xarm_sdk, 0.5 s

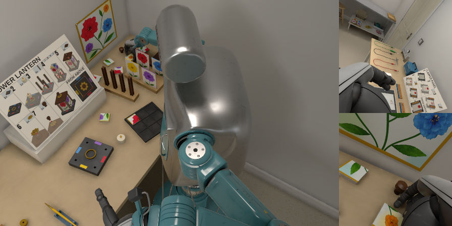R 294 -675 15, 15 10 -98, 56 -83 0, 40, tips 15 9 124, 15 84 126, 6 44 74. L 317 429 575, 69 -64 -33, -55 -76 34, 96, tips 15 12 123, 21 -106 124, 4 -106 125. Base. Camera 136 687 1279, -2 -60 -80, -100 6 -2
right.set_servo_cartesian([294.0, -674.9, 14.9, 180.0, -10.3, 33.7])
right.set_gripper_position(351)
right.move_thumb(15.3, 9.4, 124.3)
right.move_index(14.9, 84.4, 125.7)
right.move_middle(6.2, 43.6, 74.1)
left.set_servo_cartesian([316.9, 428.7, 574.9, 134.2, -61.8, 6.4])
left.set_gripper_position(850)
left.move_thumb(15.1, 11.9, 123.1)
left.move_index(21.2, -105.6, 124.3)
left.move_middle(4.1, -106.1, 125.3)
base.move(0.0, 0.0, 0.0)

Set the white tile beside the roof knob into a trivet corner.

right.set_servo_cartesian([293.7, -675.0, 12.5, 179.7, -10.7, 33.8])
right.set_gripper_position(293)
right.move_thumb(15.0, 14.0, 124.3)
right.move_index(14.9, 80.4, 125.7)
right.move_middle(6.3, 43.5, 73.4)
left.set_servo_cartesian([316.6, 428.8, 574.7, 134.2, -61.8, 6.4])
